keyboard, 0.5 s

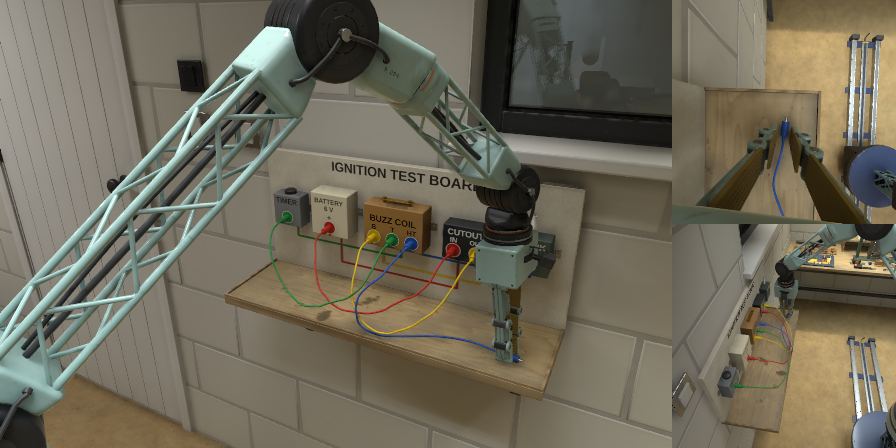R 324 677 923, 7 100 -6, -60 -1 -80, 24. Camera 706, -1 39 92, 100 3 0

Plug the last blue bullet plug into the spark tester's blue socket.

> f4 x23
